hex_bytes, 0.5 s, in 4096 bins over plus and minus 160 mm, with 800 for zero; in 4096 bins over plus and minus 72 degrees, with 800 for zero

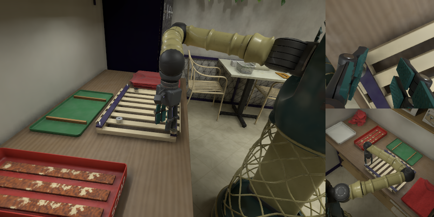R 41 372 561, 0 100 0, -68 0 73, 46. Base. Camera 457, 4 49 87, 100 -8 0

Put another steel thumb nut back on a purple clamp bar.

A88C737FF8027F95D696C800800800
